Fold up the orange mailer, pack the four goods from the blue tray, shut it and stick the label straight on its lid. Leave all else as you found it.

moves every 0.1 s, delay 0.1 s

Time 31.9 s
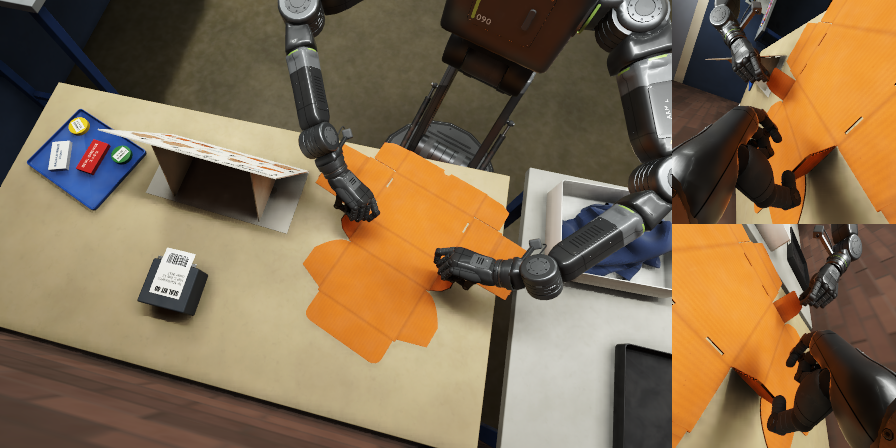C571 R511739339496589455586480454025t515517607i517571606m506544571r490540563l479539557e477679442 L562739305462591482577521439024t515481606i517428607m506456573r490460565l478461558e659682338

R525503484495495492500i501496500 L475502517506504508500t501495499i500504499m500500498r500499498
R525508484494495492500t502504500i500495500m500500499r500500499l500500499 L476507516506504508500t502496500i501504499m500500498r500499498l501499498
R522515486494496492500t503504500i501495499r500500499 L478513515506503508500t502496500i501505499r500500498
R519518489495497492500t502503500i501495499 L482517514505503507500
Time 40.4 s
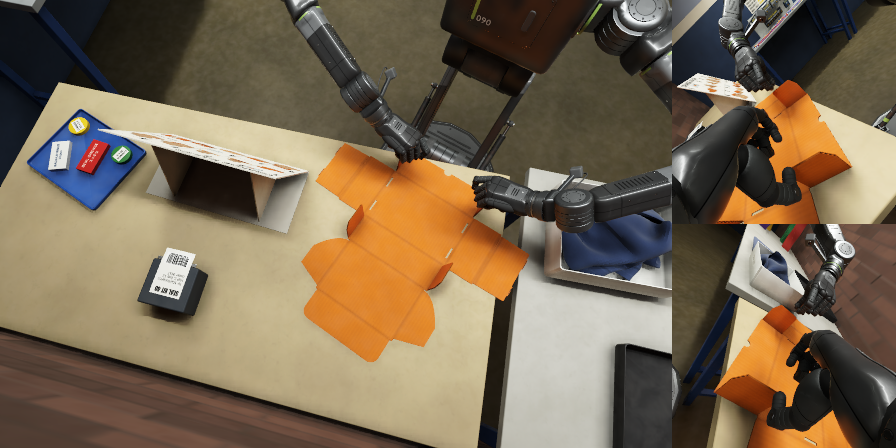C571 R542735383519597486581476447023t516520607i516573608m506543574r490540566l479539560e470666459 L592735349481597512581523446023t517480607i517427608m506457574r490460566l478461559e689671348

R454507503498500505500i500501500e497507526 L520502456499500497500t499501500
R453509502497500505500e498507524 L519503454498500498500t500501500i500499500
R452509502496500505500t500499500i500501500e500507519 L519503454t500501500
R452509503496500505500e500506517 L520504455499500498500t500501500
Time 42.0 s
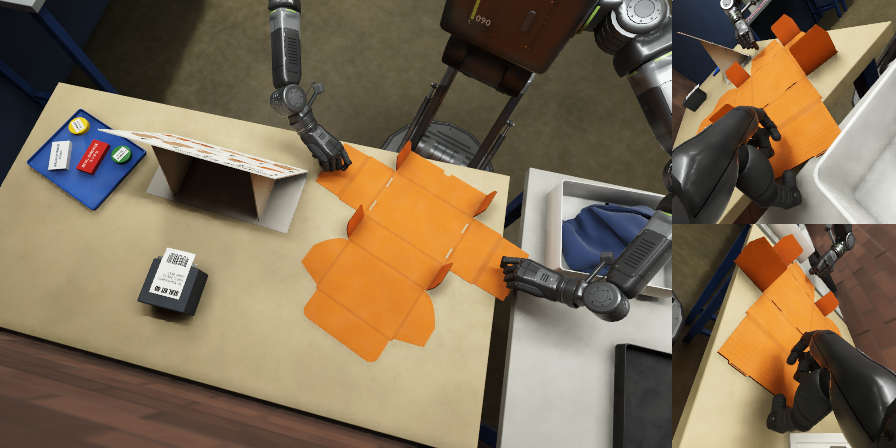C571 R493753382504597477584485448027t516518607i517576608m506543574r490540566l479539560e470677473 L610753306488599509582515445027t516482607i516424608m506457574r490460566l478461559e675679342

hold
hold
hold
R501504501500501500500 L498504501
R503509501 L496509501500500501500
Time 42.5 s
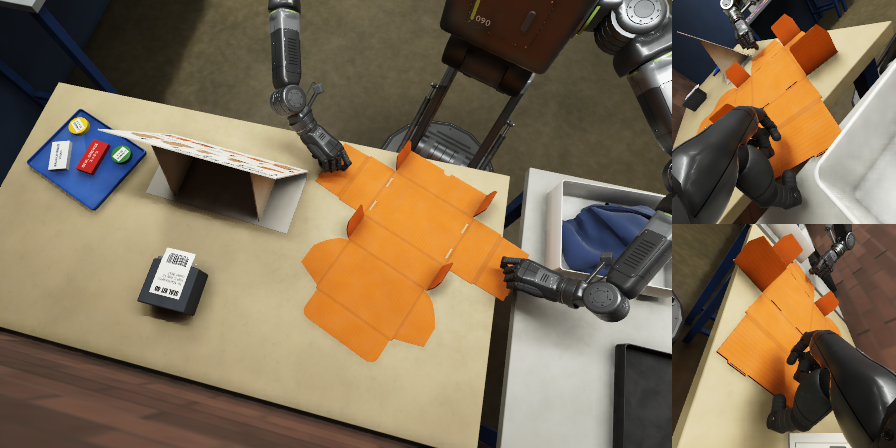C571 R493753382504597477584485448027t516518607i517576608m506543574r490540566l479539560e470677473 L610753305488599509582515445027t516482607i516424608m506457574r490460566l478461559e675679342

R503512502499501500500 L495512501
R503510501 L495511501
R505506499500501500500 L494506503
R508502497 L494502505
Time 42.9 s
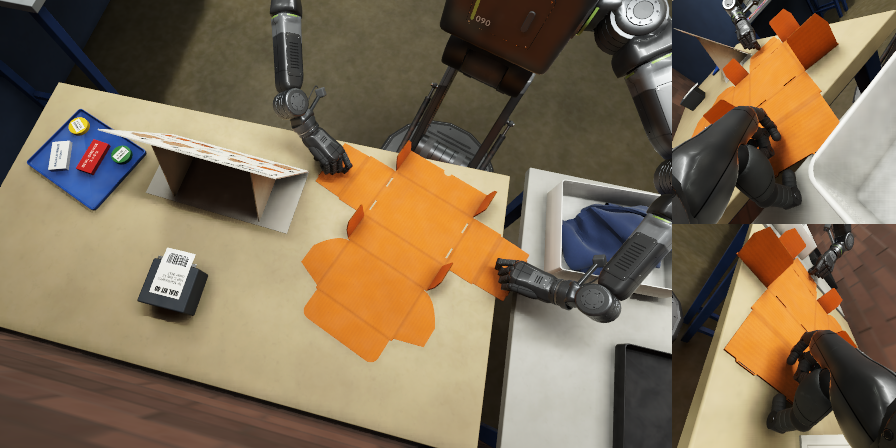C571 R494757382503597477583484447026t516518606i517576608m506543574r490540566l479539560e470679472 L608757305487599509582516445027t516482606i516424608m506457574r490460566l478461559e672682341

R508502496500500500500 L494502505
R505502498t501499500 L496501503
R504501498 L497500503
R504499499 L497498503
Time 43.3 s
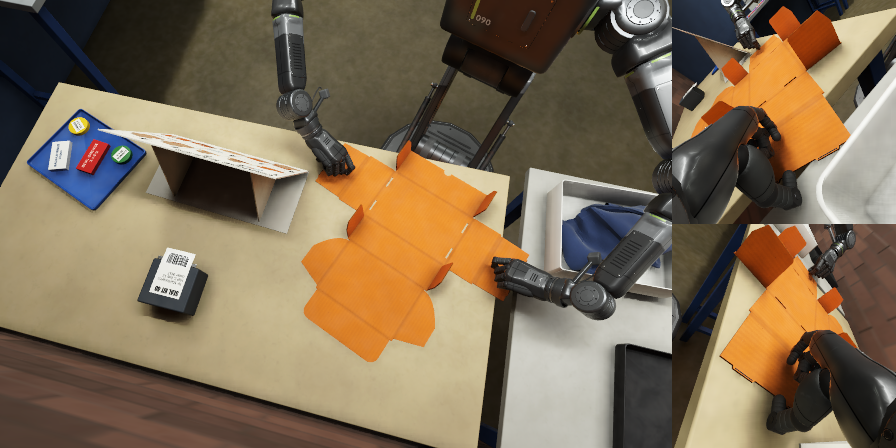C571 R496757381502597477583485446028t516517607i517576608m506543574r490540566l479539560e470679471 L606757306487599508582515445028t516483607i516424608m506457574r490460566l478461559e672682341

R504493499e499494499 L497492503
R504487500t501502499 L497486503
R504483499t500503499 L497483504
R506483499 L496483505t500497498
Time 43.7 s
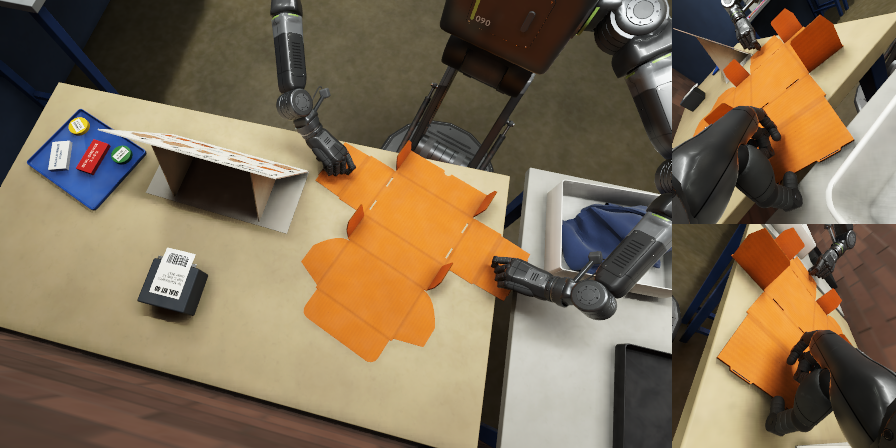C571 R496755381503597477583485446029t517515607i517576608m506543574r490540566l479539560e470677471 L606755306487599509582515445029t516484608i516424608m506457574r490460566l478461559e673681342

R507483497t499504498 L494483505
R508484496 L493484506t499496498
R509485495t499504498 L491485507t499496498e502491499
R511485494t499504498 L490485508t499496498
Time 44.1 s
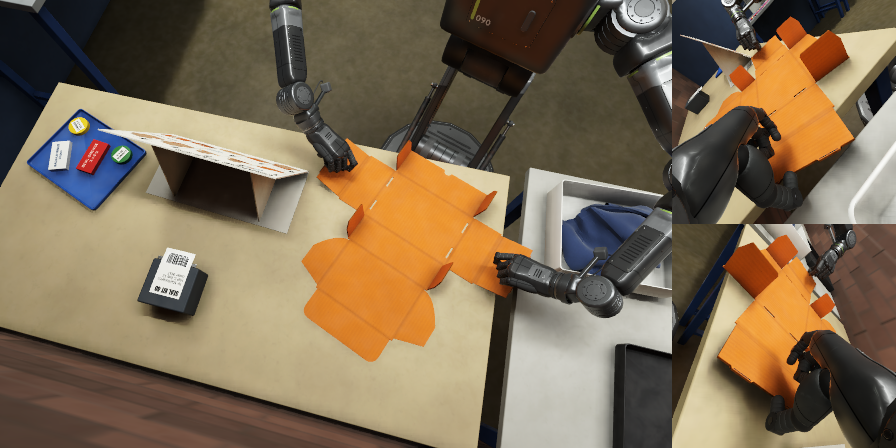C571 R497749380502597477583485446028t517516607i517576608m506543574r490540566l479539560e469674472 L605749307487599508582515445028t517484607i516424608m506457574r490460566l478461559e675678342

R512487494 L489487509
R512489493t499504498 L489489509
R513490492 L488490509
R512491492 L488492509t499498499
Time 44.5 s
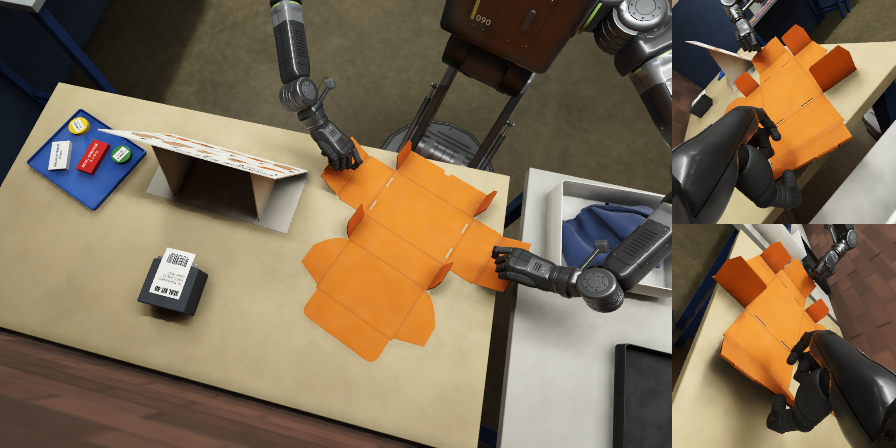C571 R500743378502597477583485446026t516518606i517576608m506543574r490540566l479539560e469671471 L601743310487599508582515445026t516482606i516424608m506457574r490460566l478461559e676675341

R509496495 L492496506
Rt500499500
R502501500 Lt499500500
Rt500498501e500498498
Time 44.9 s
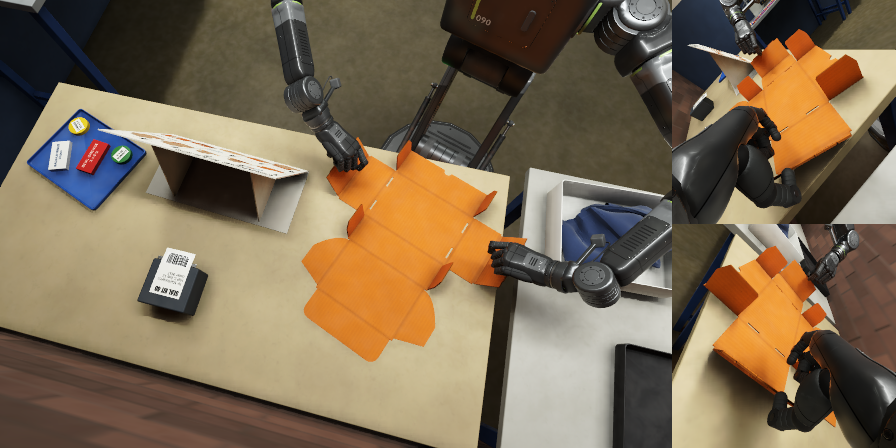C571 R503740376503597477583485446024t516520605i517576608m506543574r490540566l479539560e469670469 L599740312487599508582515445025t516480605i516424608m506457574r490460566l478461559e676674341

Lt499501500
Rt500499501
hold
Rt501499500 Lt499500500
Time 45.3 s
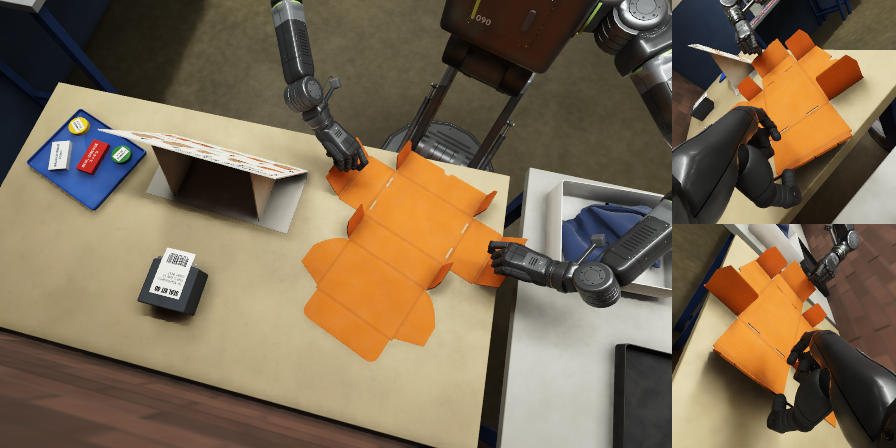C571 R504740376503597477583485446027t516518606i517576608m506543574r490540566l479539560e469669469 L599740312487599508582515445026t516481606i516424608m506457574r490460566l478461559e676674341

hold
R498500502 L502500499t499501500
R489497509 L509499494
R486489512 L515493492
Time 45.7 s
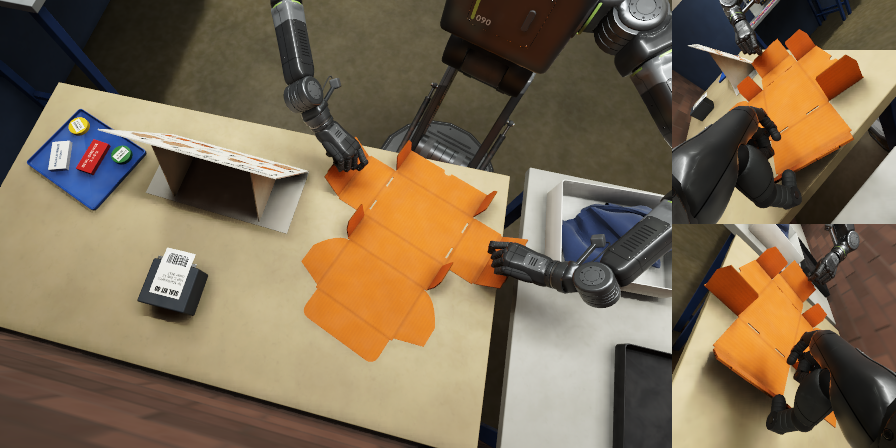C571 R503740376503597477583485447027t516517607i517576608m506543574r490540566l479539560e469669469 L599740311487599509582516445026t516482606i516424608m506457574r490460566l478461559e676674341

R498476507500500500500 L513481497
R517471497502500500500 L506473507499500500500t501500500
R533481485505500501500e500482475 L500476520497500500500
R544492477507500501500e503483457 L496483531495500500500e521487509
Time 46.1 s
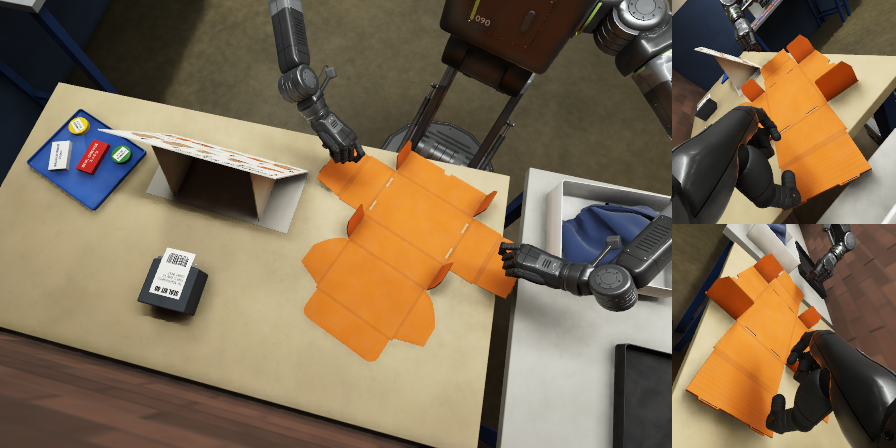C571 R504731378503598479583486446027t517517606i517576608m506543574r490540566l479539560e468664469 L603733311487599508582515445027t516482606i516424608m506457574r490460566l478461559e682671343

R548497474508501501500e507485450 L494490538494500499500e522488511
R548498474508501501500e511487449 L493492542494500499500e520491511
R548499475507500501500e516487447 L493494545494500499500e519494511
R547499475507500501500e520488448 L492493545494499500500e515494509
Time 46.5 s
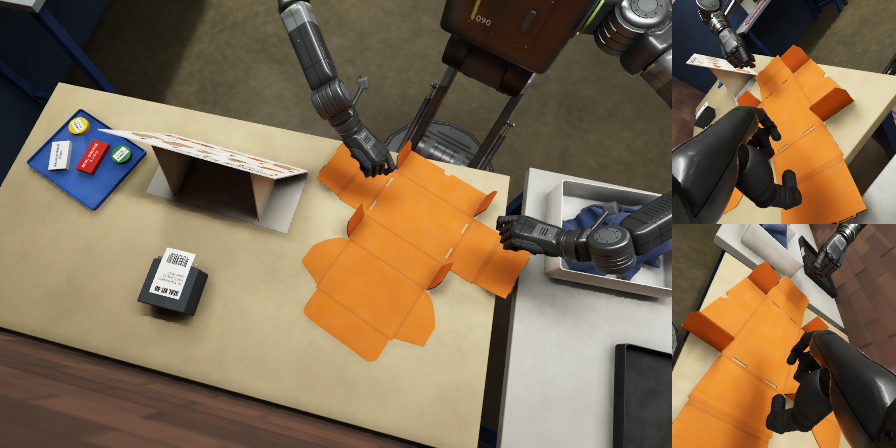C571 R522731368501599489583493444027t517517606i517576608m506543574r490540566l479539560e471660452 L601729325488599500582510444027t516482606i516424608m506457574r490460566l478461559e689667347

R546501475507501501500e524491449 L492493545494499500500
R544508476505501501500e526497453 L492493545494500499500
R538520478502500500500e526507459 L493493544494500499500
R528525483 L493494537495500500500
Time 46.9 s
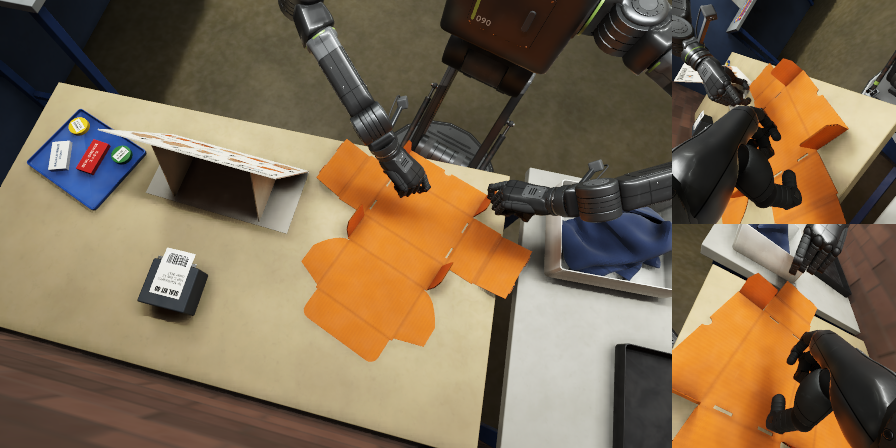C571 R542732358499600499582500443027t517517606i517576608m506543574r490540566l479539560e482656430 L597727343490599490583503444027t516482606i516424608m506457574r490460566l478461559e694665350

R515515491 L496496522497500500500
hold
hold
hold
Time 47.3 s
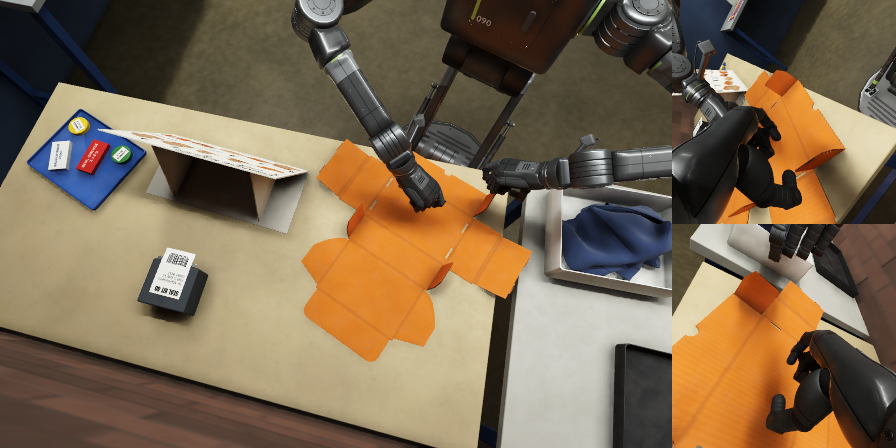C571 R550739353500600500583500444027t517517606i517576608m506543574r490540566l479539560e487660422 L596725353490598485583500444027t516482606i516424608m506457574r490460566l478461559e694664351

hold
hold
R499499502
hold
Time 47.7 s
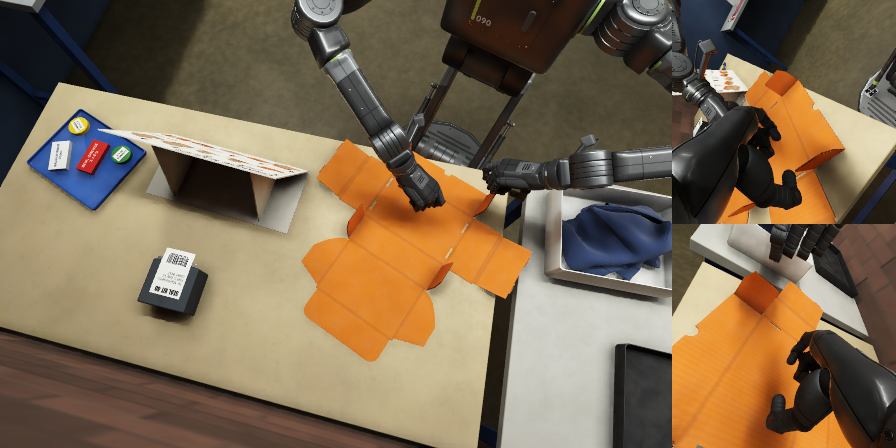C571 R550739353500600500583500444027t517517606i517576608m506543574r490540566l479539560e487660422 L596725352490598486583500444027t516482606i516424608m506457574r490460566l478461559e694664351

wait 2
Lt500500501i500499501
Lt501503507i500494508m500500508r500501503
Lt503512514i501484516m499492528r500502518l502504509
Lt500522516i502476515m498465546r498482546l500495534
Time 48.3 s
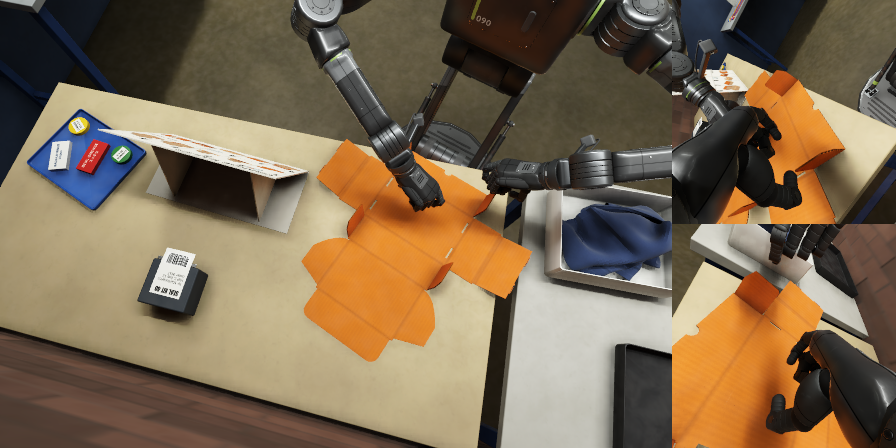C571 R550739353500600500583500444027t517517606i517576608m506543574r490540566l479539560e487660423 L596725352490598486583500444031t517484611i516420614m506457580r490461568l478461560e694664351

Lt498525509i504481507m498443540r496445551l496465547
Li502492501m499446521r497441535l490436532
Lt498508499i503496499m500471504r500457509l493442508
Lt499503499m500489499r501481499l498467494
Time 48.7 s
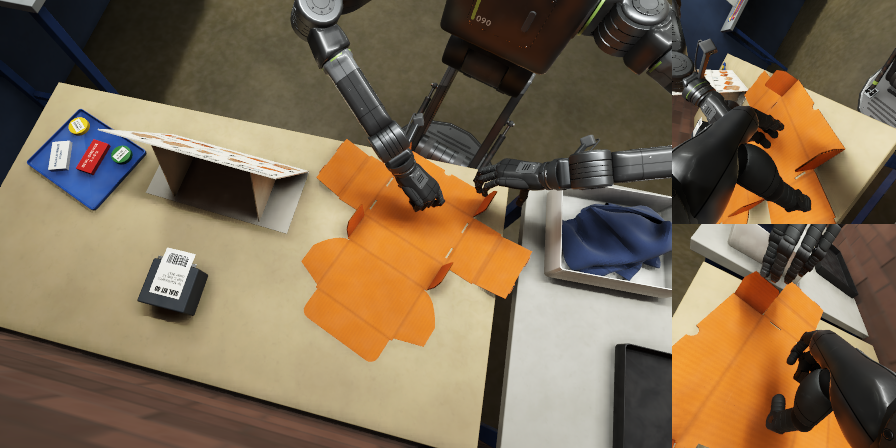C571 R550739353500600500583500444027t517517606i517576608m506543574r490540566l479539560e487660423 L596725352490598486583500444096t516510623i519399626m504400626r487409624l472416609e694664351

Lr501489498
Lt500501500r500493499l501496498
Lm500499500l500499499
Rt500499503i499503504m500500503r500500501
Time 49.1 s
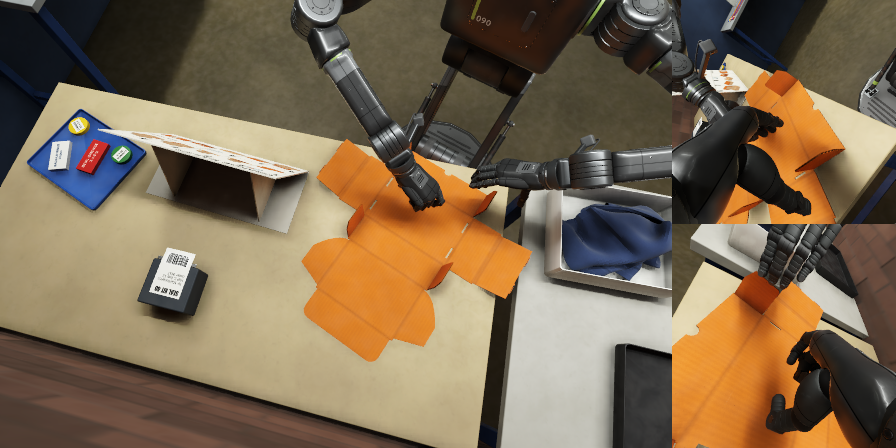C571 R550739353500600500583500444027t517517606i517576608m506543574r490540566l479539560e487660423 L596725352490598486583500444096t515513623i521394624m504394625r488394622l472396602e694664351

Rt503492511i500512513m499501518r500496509l500500502
Rt500482516i502522516m498521540r499510538l501499522 Ll500500501
Rt498475513i504523511m498554546r497538553l497520545 Ll500501501
Rt498479506i505513504m499554530r498564542l491554542 Ll500500501
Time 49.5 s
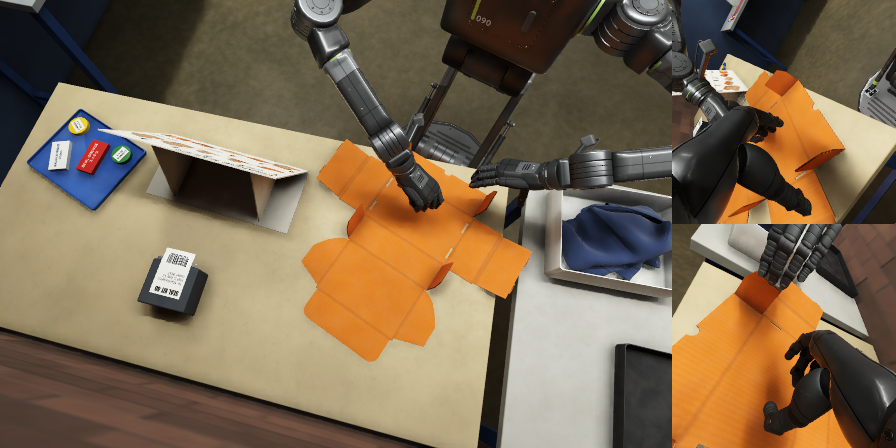C571 R550739353500600500583500444054t518504621i517595624m505553606r489541593l480536574e487660423 L596725352490598486583500444096t515512623i521394624m504394625r488394622l472395602e694664351

Rt499490500i503505500l492563519
Rt499496499i502502499m500518500l494545497
Rr500513498l501516494
Rl501506497 Ll500499500
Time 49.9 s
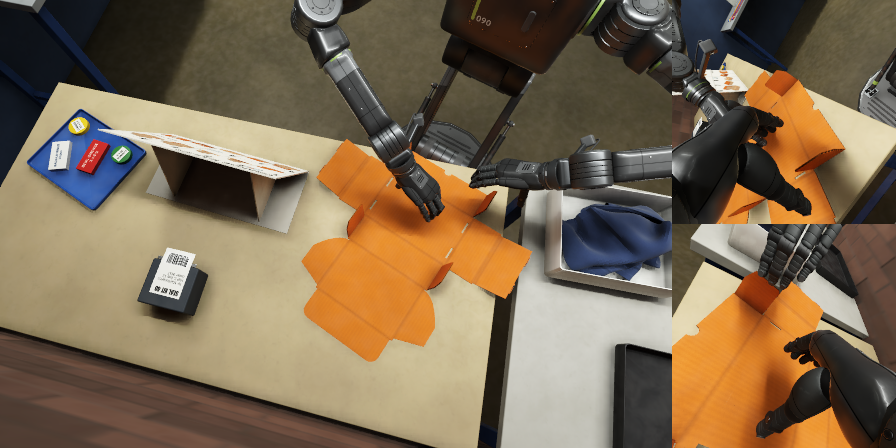C571 R550739353500600500583500444096t515489623i521603625m504603626r488601623l471601604e487660423 L596725352490598486583500444096t515512623i521394624m504394625r488394622l472396602e694664351

hold
Re497508504
Re495519507
R500499502e495526508
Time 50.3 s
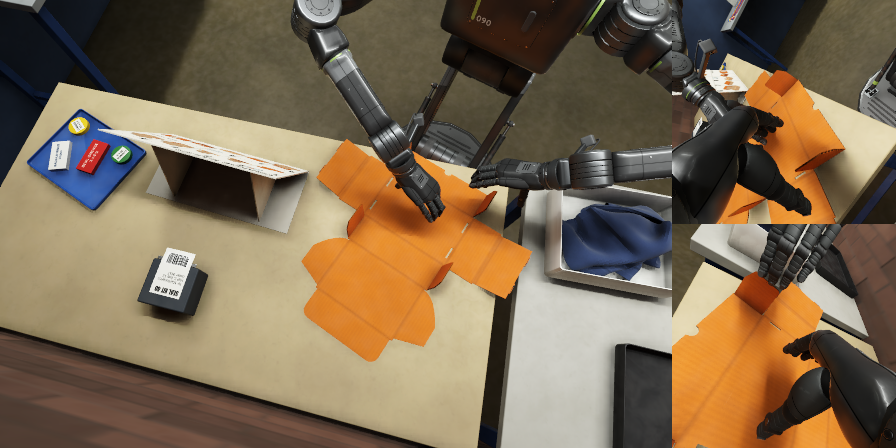C571 R550739353500600500583500444096t515488623i521601626m504606626r487607622l472604602e487661423 L596725352490598486583500444096t515512623i521394624m504394625r488394622l472395602e694664351

Re496527508
Re498529508
Re500529507
Re501521505
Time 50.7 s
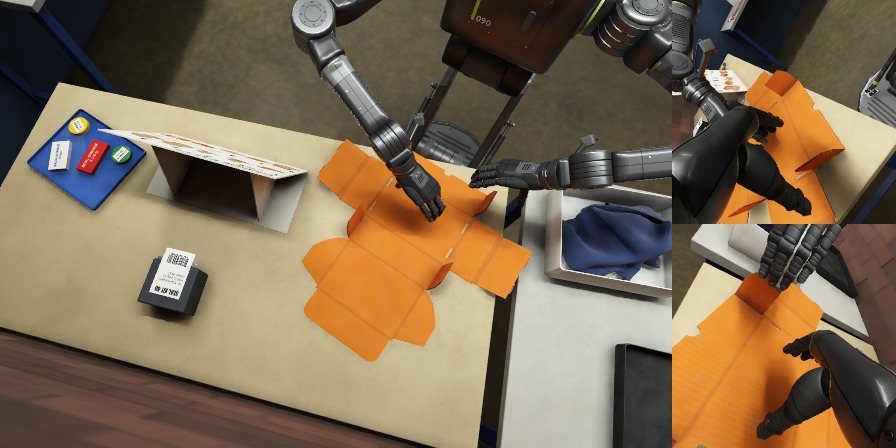C571 R550739353500600500583500444096t515488623i521601626m504606626r487607622l472604602e485673427 L596725352490598486583500444096t515512623i521394624m504394625r488394622l472395602e694664351

hold
hold
hold
R501516500 L499508502499500501500t500496501i500504501m500504500r500504500l500503502
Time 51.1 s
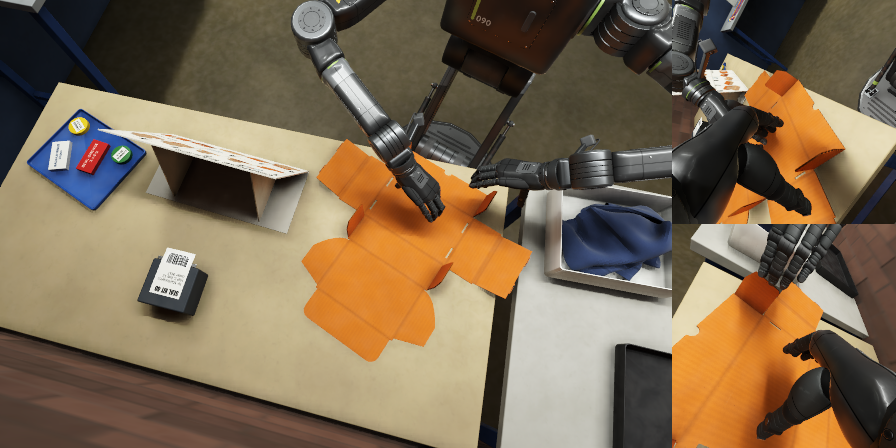C571 R550739353500600500583500444096t515488623i521601626m504606626r487607622l472604602e485678428 L596725352490598486583500444096t515512623i521394624m504394625r488394622l472395602e694664351

R502532499 L499516503498500501500t500493501i500507501m500508500r500508500l501506503
R502535500 L499520503497500501500t500492501i500512501m500512500r500512500l501509504
R501527500 L499519503497500502500t500491500i500508500m500512500r500512500l501508504
R500521501 L500519503497500502500t500489500i500509500m500512500r500512500
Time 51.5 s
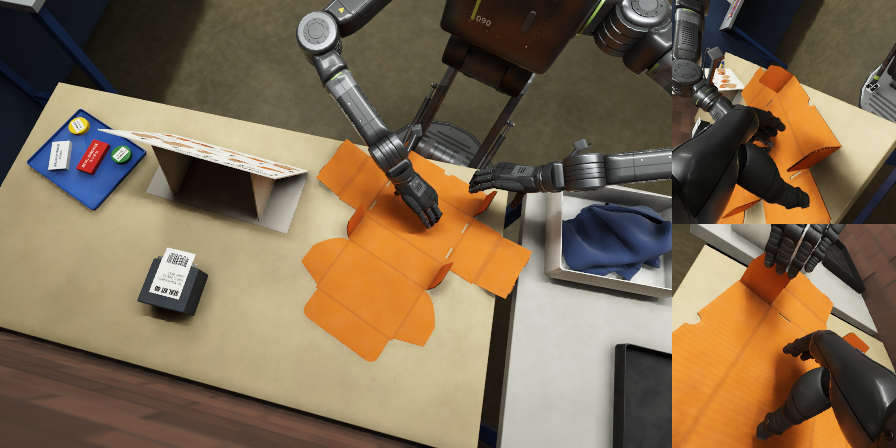C571 R551751352500600500583500444096t515488623i521601626m504606626r487607622l472604602e488684427 L596732353488598483583500444085t515504624i521405626m504404625r488404622l473403606e694666351

R500516501500501500500 L500519503497500502500t500488500i500511500m500512500r500511500l500508503
R499513503 L500520503t500487500i500512500m500512500r500512500l500510502
Ri500505498m499502501 L499519501498501501500t500489500i500511500m500505500r500505500
Ri500506498 L499511500t500496500i500505500m500505500r500505500l500505500
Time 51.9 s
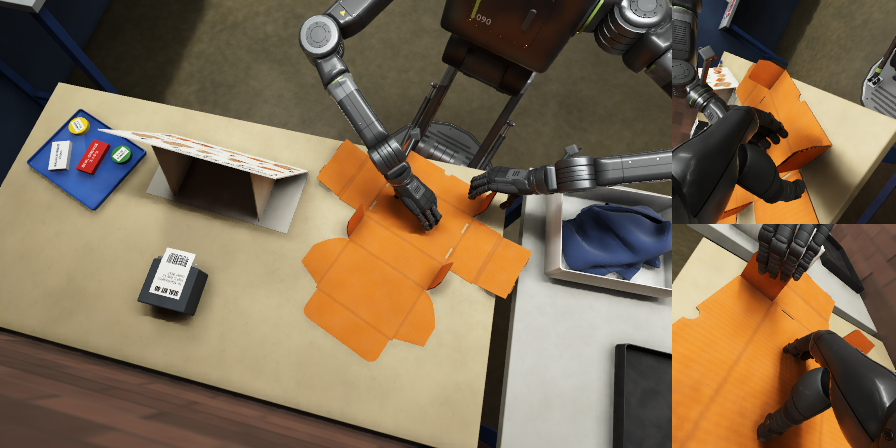C571 R551754352502600497582497443096t514487623i521601626m505605624r487607622l472604602e489688428 L596741354486597479583500444056t515490624i521418625m504419625r488419622l473414609e694669351

R498511502i500507497 Lt500497500i500503500l500504500
Rt501501500i500507497m499503501 Lt500498500i500502500m500502500l500504500
Rt501501501i500503499m498503502 Lt500487498i500507499m500503499r500506500l500508500
Ri500502500m498504502 Lt500497500i500505500m500505500r500505500l500503500
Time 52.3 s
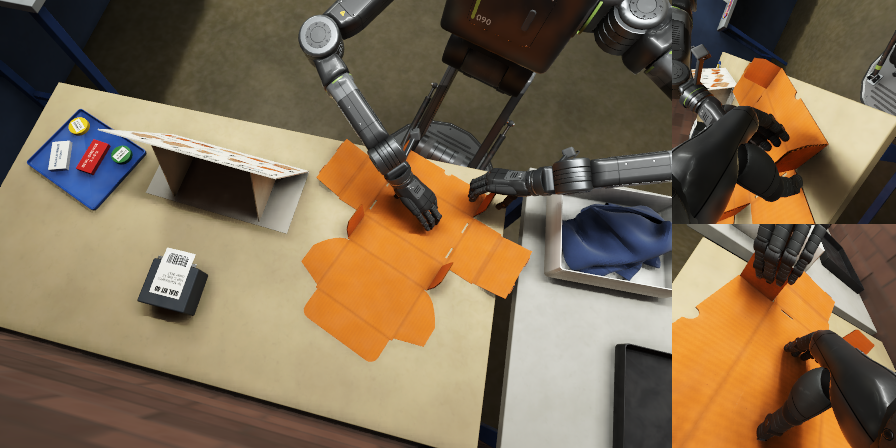C571 R551754352502600497582497443096t515487623i521605625m505605624r487607622l472604602e489688428 L596743354485597478582500443048t515485624i521423625m504422625r488422622l473419609e693670350

Rt501502501 L499500499t500497500i500505500r500505500l500505500
Lt500499501i500504501m500504501r500505500l500504500
Li500505500m500505500r500505500
Rt502501501m497505501 Lt500496500i500506500m500505500r500505500l500505500
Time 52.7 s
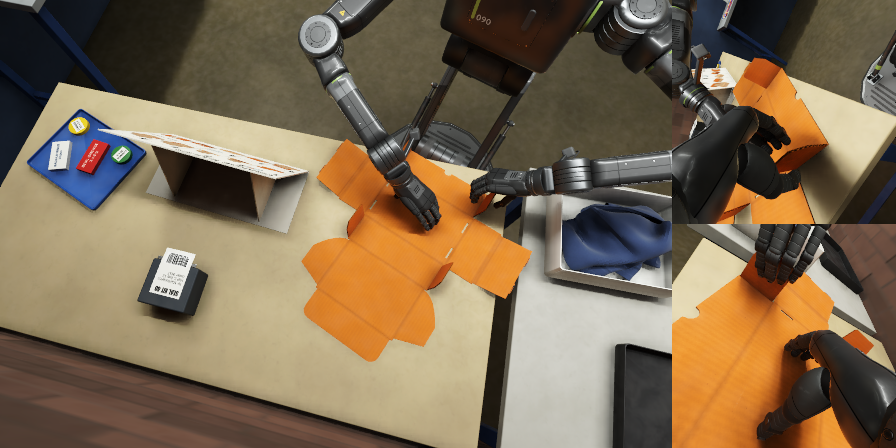C571 R551754352502600497582497443096t515488623i521606624m505605625r487607622l472604602e488688428 L595743354485597478582500443036t515479624i521430626m504427626r488429622l473426609e693670350

Lt500496500i500506500m500505500r500505500l500505500
Lt500496500i500506500m500505500r500505500l500505500
Lt500496500i500506500m500505500r500505500l500505500
Rm497506500 Lt500496500i500506500m500505500r500505500l500505500
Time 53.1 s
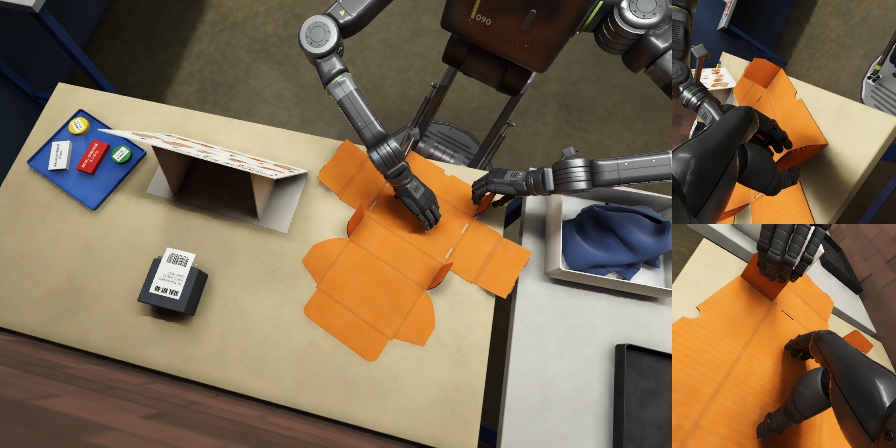C571 R551754352502600497582497443096t515488623i521606624m505605626r487607622l472604602e488688428 L595743354486597478582500443024t515475624i521437626m504434625r488435622l472432609e693670350

Lt500496500i500506500m500505500r500505500l500505500
Lt500496500i500506500m500505500r500506500l500505500
Rm496506500 Lt500495500i500506500m500505500r500506500l500505500
Lt499495500i500506500m500505500r500506500l500505500
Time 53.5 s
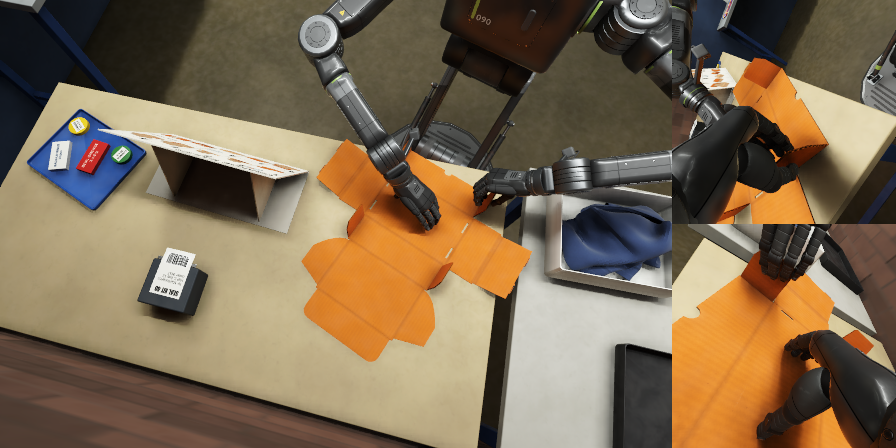C571 R551754352502600497582497443096t515488623i521606624m505605626r487607622l472604602e488688428 L595743354486597478582500443013t516470624i521444626m504440626r488442622l472438609e693670350

Lt499495500m500505500r500506500l500506500
Rm496507499 Lt500495500i500503499m500506500l500506500
Lt500495500m500506500
Lt501491497i500508497m500502498r500504500l501506500
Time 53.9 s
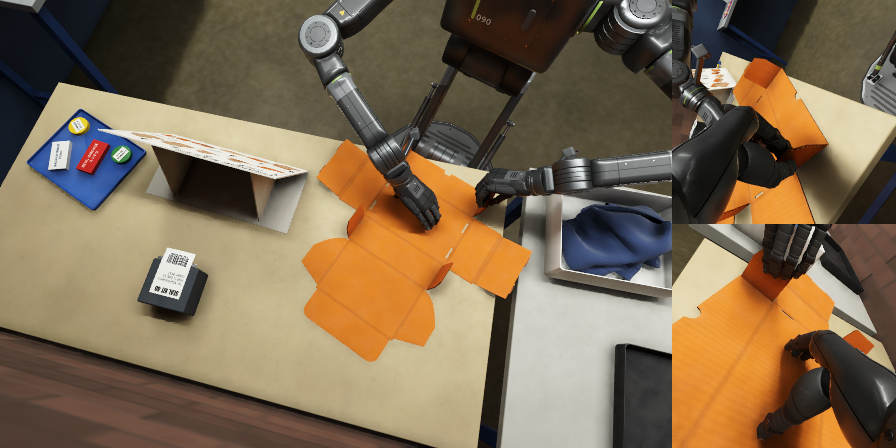C571 R551754352502600497582497444096t515488623i521606624m503607625r487607622l472604602e488688428 L596743354485597478582500443002t515465625i521449626m504447626r488449622l472445609e693670350

R499511502503500502500 Lt503476489i498517493m500504496r500504500
Rm498503501 Lt505463479i497524488m501508494
Rm499503501 Lt505461477i495525487r501507496
Rm499502501 Li494526486m500508496r501508496l500501500
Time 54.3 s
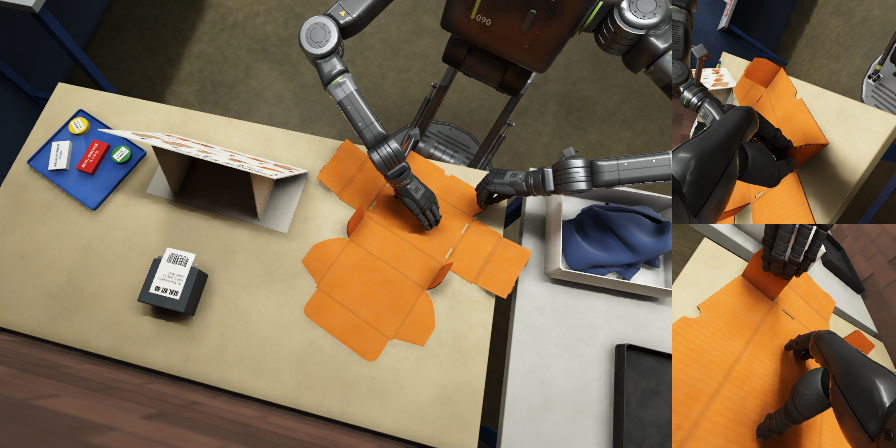C571 R551754352502600498583497444096t515487623i521606624m502609625r487607622l472604602e489688428 L595743354485597478582500443000t516462624i523450626m505449623r487450623l473450609e693670350

Lt505462478
Rm500501501 Lm500508497r502508496
Lr502509496
Rm500500501
Rt502502500
Rt502503501m500499502 L499500498
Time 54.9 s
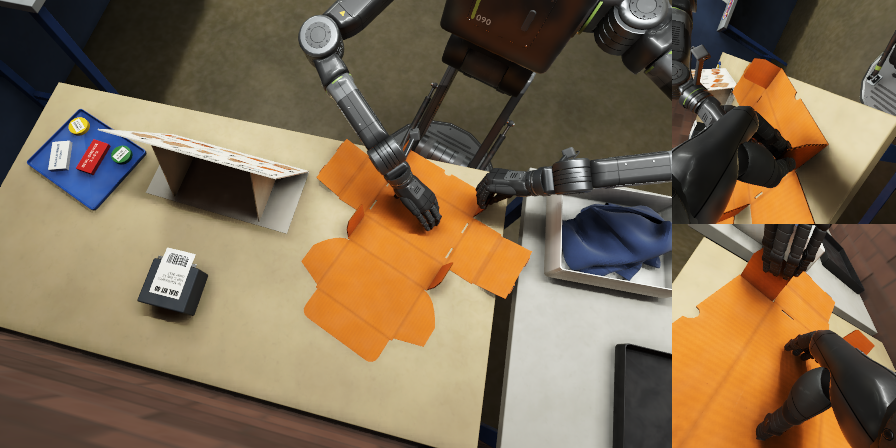C571 R551754352502600497582497443096t515487623i521606624m503609625r487607622l472604602e489688428 L595743354485597479582500443000t515462624i521450625m504450624r486451622l473451610e693670350

L499500497
Rt501504501m500498502
Lt506461478m500506497r503509495
Rt501504501
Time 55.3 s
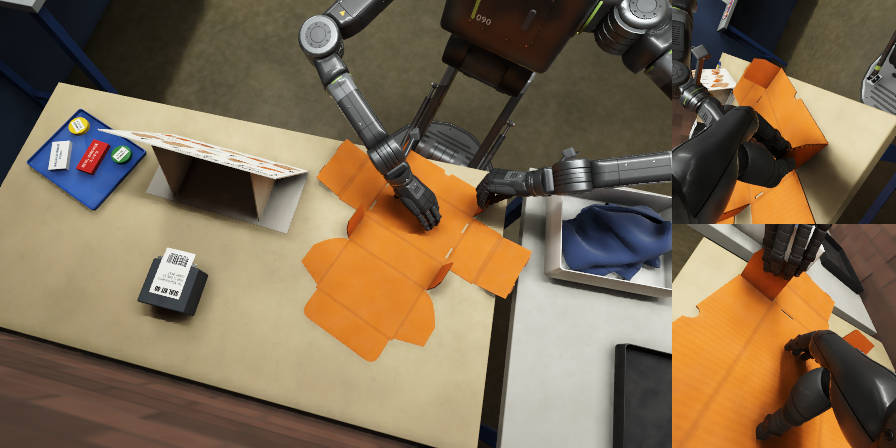C571 R551754352502600497582497443096t516487623i521606624m503609625r487607622l472604602e488688428 L595743354485597479582500443000t515462624i521450625m504450624r486451622l473451610e693670350

Rt501505501m500497501
Rt501506501
Rt501507502m501496502
Rm501495502
Rt501507502 L498500497501499499500t505461478r504510495
Rt501506501m501494502 L495498494506499496500
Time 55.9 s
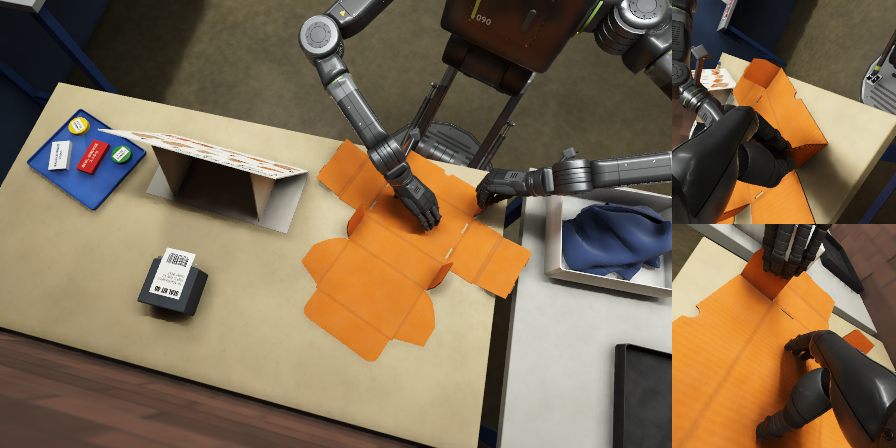C571 R551754352502600497582497443096t516487623i521606624m504609625r487607622l472604602e489688428 L595743354486597479582500443000t515462624i521450625m503450624r486452622l473451610e693670350

Rt501505501 L492496491511499492500
Rm501493502 L490495489514499490500m501505498r501509495
L489496488515499490500
Rm501492502 L490497488514500490500e472498485
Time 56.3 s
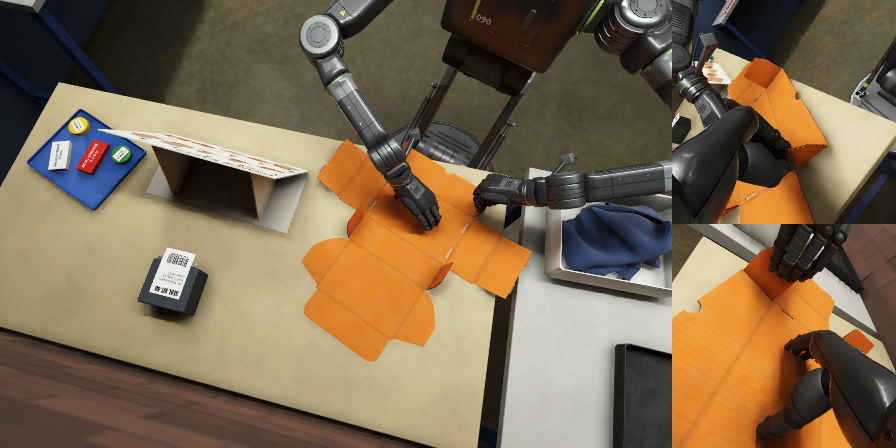C571 R551754352501600497582497443096t516488622i521606624m504609625r487607622l472604602e489688428 L594741352497600495582500443000t515462624i521451625m504450624r488451622l473451610e687670346

L490498487514500490500e471500486
Rt500504500m501492502 L490498486514499489500
Rm501491502 L490500486515499489500
L490501487515499490500
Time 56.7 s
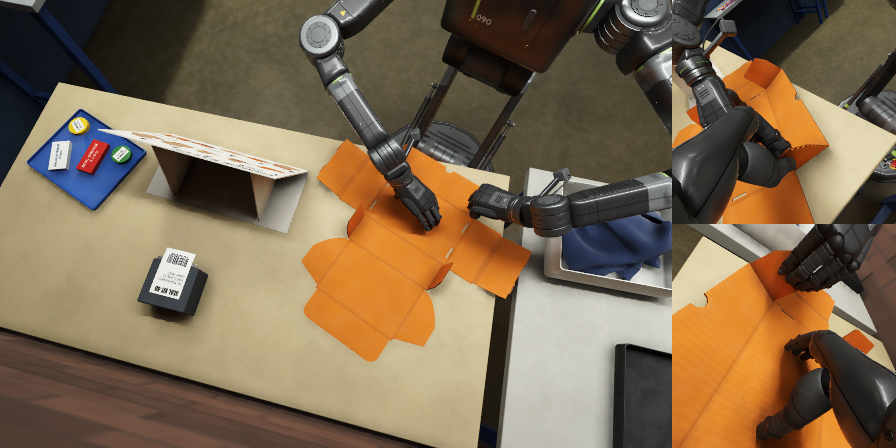C571 R551754352501600497582497443096t516488622i521606624m504609625r487607622l472604602e489688428 L591740347513597519582500443000t515462624i521451625m504450624r487451622l473451610e673671340

Rm501490502 L490502487514499490500
L491503487514499489500
L490504487513500490500
Rm501490502 L489505486509500493500
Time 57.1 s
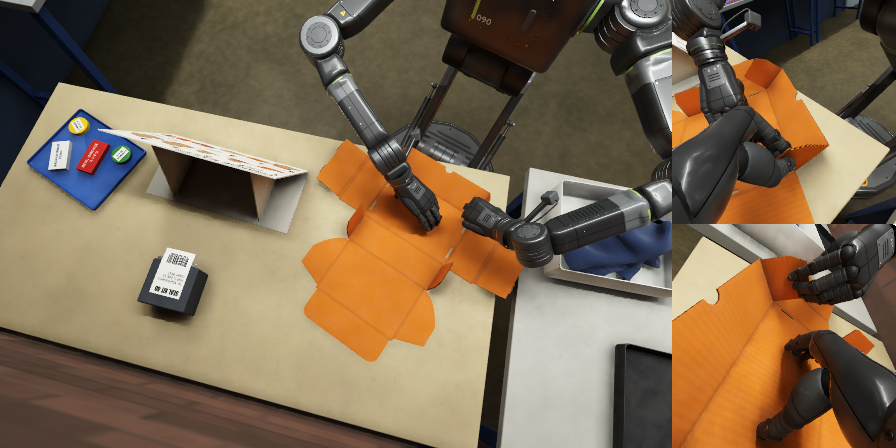C571 R551754352501600498582498443096t516488622i521606624m504608625r487607622l472604602e489688428 L588739344525589537582500443000t515462624i521451625m504450624r487451622l473451610e663674337

Rt499504501m501489503 L488508485505499496500r502510494
L488512483502499498500e474506498
L488516483
Rm501489503 L489520484
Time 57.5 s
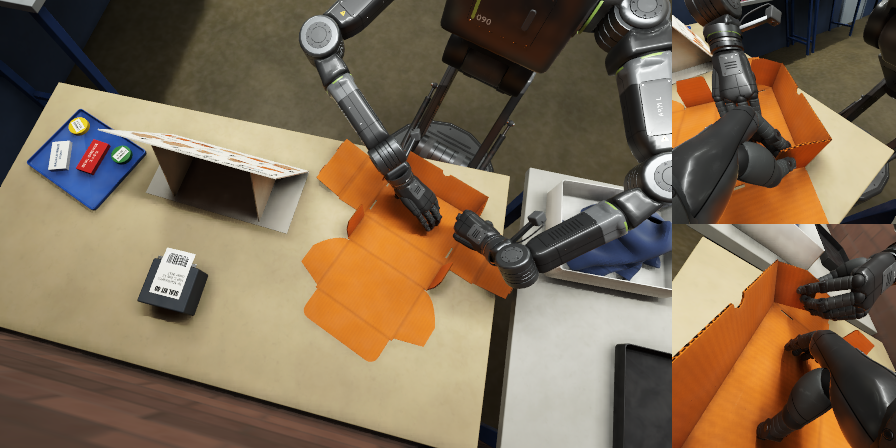C571 R551754352502600497582497443096t515488622i521606624m504608625r487607622l472604602e489688428 L584742338530585544582501443000t516462624i521451625m504450625r487451622l473451610e652677336

L491521488
Rm501488502 L495516494
hold
hold
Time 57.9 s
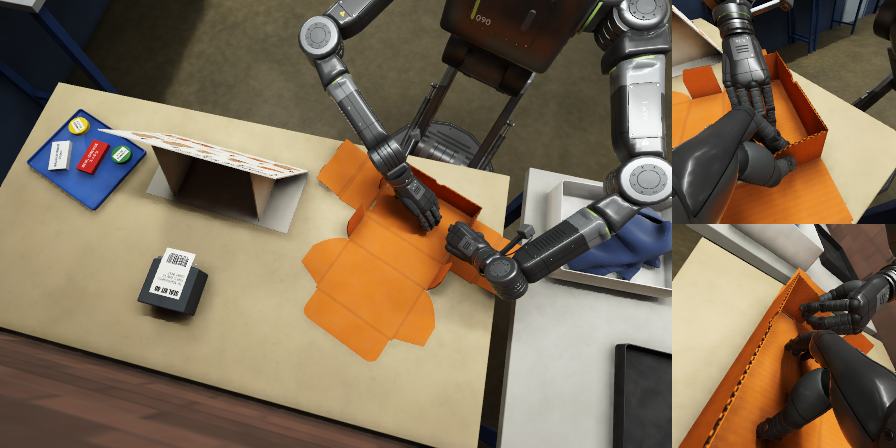C571 R551754352502600498582497443096t516488622i521606624m504607625r487607622l472604602e489688428 L581747334530585544583501444000t517462624i521451625m504450625r487454620l473451610e644680336

Lt502461478i497526486r502506497
Rm501488503
Rt498505501
Rm501487503
Lt500475489i498516493m500503499r500504498
Lt500495499i500503499m500501500r500501500
Lt500501500i500499500m500499500r500499500l500499500
Lt500501499i500498500m500498499r500498500l500498500
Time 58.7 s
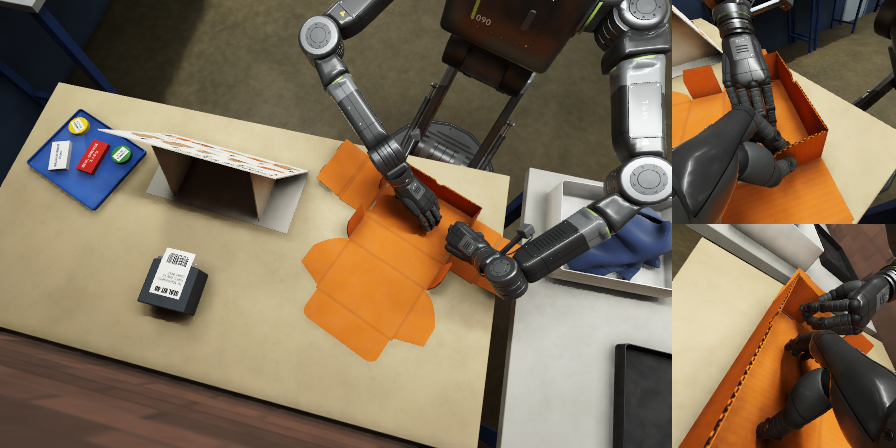C571 R551754352502600497582497443096t516488622i521606624m504607625r487607622l472604602e489688428 L581747334529585544583500444000t517464624i522450625m504450625r488453621l473451610e644680336

Lt500501499i500497500m500497499r500497500l500497500
Rm501486502 Lt499501499i500496500m500497500r500497500l500497500
Lt499505500i500492499m500491501r500489500l500489501
Rt497505501 Lt498511500i500481498m500486501r500483501l500485500
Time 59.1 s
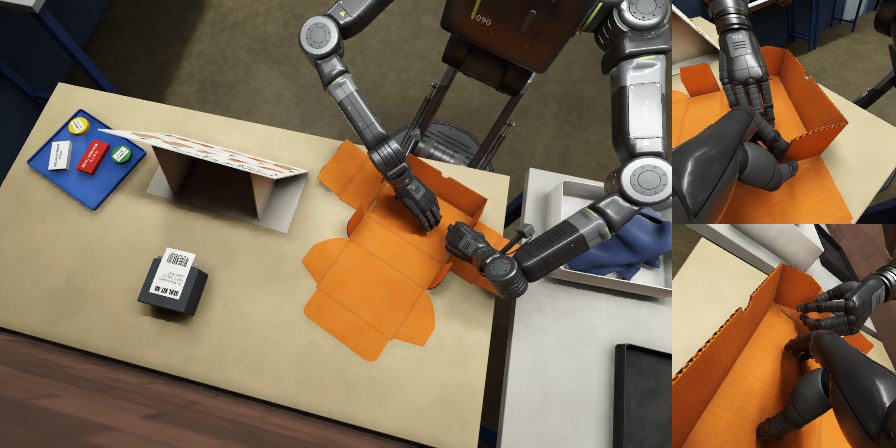C571 R551754352502600497582497443096t516488622i521606624m504607625r487607622l472604602e489688428 L581748334530585543583500444004t517467624i521450625m504446624r488450621l473448609e644681336

Li500481499r500486501
Lt499504500i500488500r500491501l501494499
Lt499499500i500497501l500495500
Li500501501m500499500
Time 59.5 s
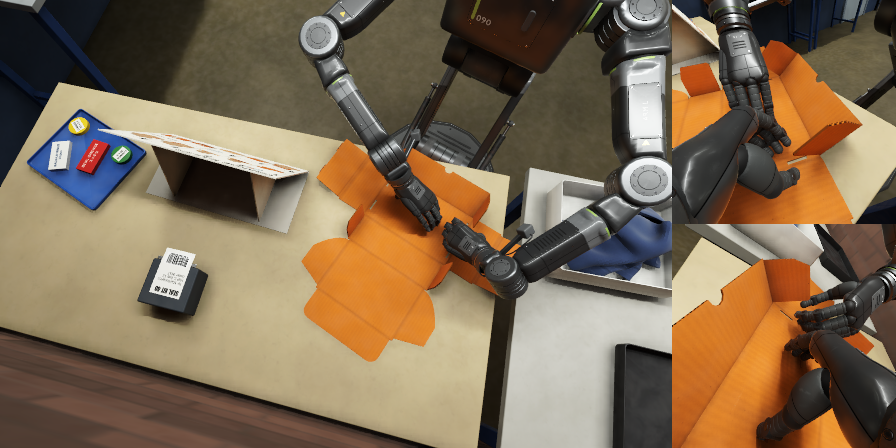C571 R551754351502600497582497443096t515487622i521606624m504607625r487607622l472604602e489688428 L581748334530585543583500444029t515476624i521431625m504433625r488433622l473434609e644681336

L500494500498500501500t500502501i500498501m500496500r500496500l499493500
L500481499492500506500i500497500
L500470499486500510500t500504500i500496500m500495500r500495500l500495500
L501465499484500511500t500504500i500495500m500495500r500495500l500495500e537473499
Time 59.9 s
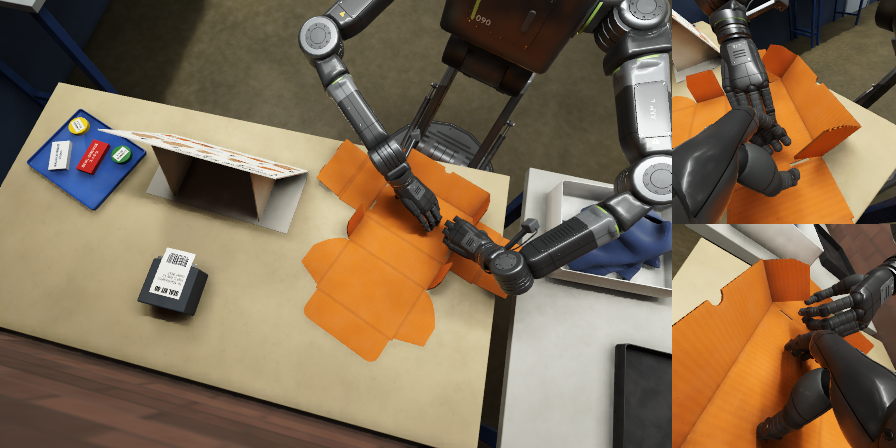C571 R551754351502600498582497443096t515488622i521606624m504607625r487607622l472604602e489688428 L581743333525590537583500444033t515477625i521430625m504430625r488429622l472427609e648678336

L503467498484500511500t500503500i500497500m500497500r500497500l500497500e534476501
L505471495485500512500t500505500i500495500m500495500r500495500l500495500e534481504
L512478489488500512500t500503500i500497500m500497500r500497500l500497500
L525487476494499514500
